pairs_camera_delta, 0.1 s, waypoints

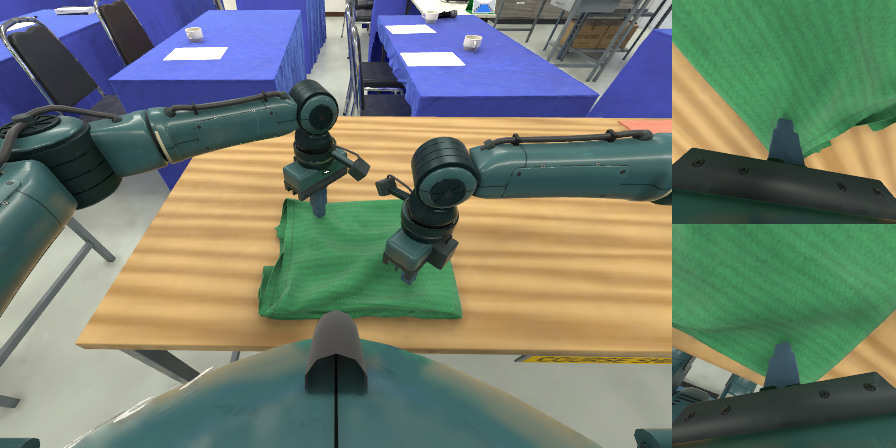R 122 85 450, 2 68 74, 71 -53 47, 0. L -34 -28 546, 0 68 74, -72 52 -47, 0. Base. Head 0 48. Camera 1231, 0 -67 -74

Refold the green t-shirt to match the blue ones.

R: position x=+1 y=+0 z=+0 rotation rx=+0.2 ry=+0.2 rz=+0.1 | L: position x=+0 y=+2 z=+3 rotation rx=+0.0 ry=+0.3 rz=+0.2 | base forward=+0 left=+0 turn_left=+0.0 | head pan=+0.0 tilt=-0.4
